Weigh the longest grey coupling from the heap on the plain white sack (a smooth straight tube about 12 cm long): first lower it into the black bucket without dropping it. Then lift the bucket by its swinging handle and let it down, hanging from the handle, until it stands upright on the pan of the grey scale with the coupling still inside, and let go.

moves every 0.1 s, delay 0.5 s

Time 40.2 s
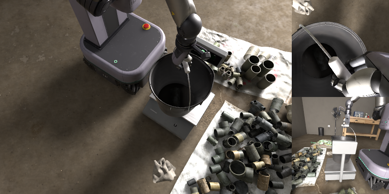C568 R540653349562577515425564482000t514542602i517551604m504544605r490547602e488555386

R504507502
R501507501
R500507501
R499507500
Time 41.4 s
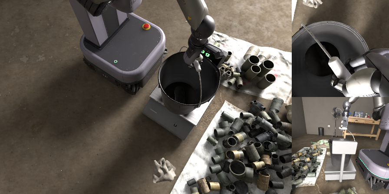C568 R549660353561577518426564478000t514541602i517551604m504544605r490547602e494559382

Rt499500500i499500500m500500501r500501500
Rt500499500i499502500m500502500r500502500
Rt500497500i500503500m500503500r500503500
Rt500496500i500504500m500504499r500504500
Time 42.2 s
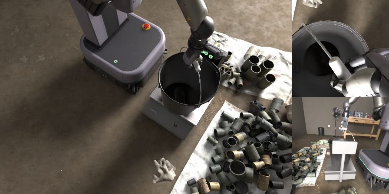C568 R549660353561577518426564478000t514540602i517552604m504544605r490548602e495559382

Rm500514500r499513500
Rt500492500i500501500
Rt500496500i500496500
R495495499
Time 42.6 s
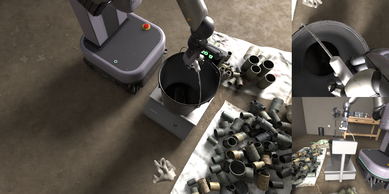C568 R549660353561577518426564478026t513524604i518566605m504558605r490561602e495559382

R487487497
R479474495
R474461493
R476450494
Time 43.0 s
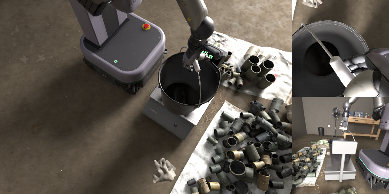C568 R549660353561577518426564478062t512503605i518580606m504576605r489576602e495559382

R484443496
R492443499500500500500
R498449500
R500463501
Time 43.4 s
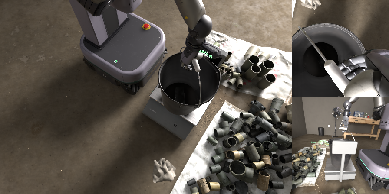C568 R543653352561577518426564478062t512502605i518577606m504576605r489577602e488555384

R500479500
hold
hold
hold
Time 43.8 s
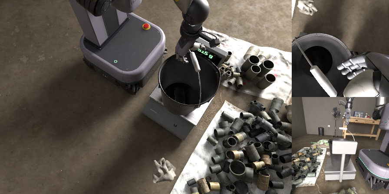C568 R539637351562577518426564478062t512502605i518577606m504576605r489577602e477549389

hold
hold
hold
hold
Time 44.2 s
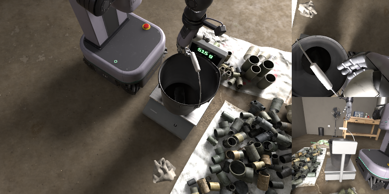C568 R539630351562577518426564478062t512502605i518577606m504576605r489577602e476548391

hold
hold
hold
hold
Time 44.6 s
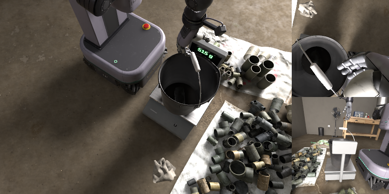C568 R539630351562577518426564478062t512502605i518577606m504576605r489577602e476548391

hold
hold
hold
hold
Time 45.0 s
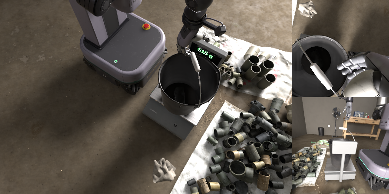C568 R539630351562577518426564478062t512502605i518577606m504576605r489577602e476548391

done
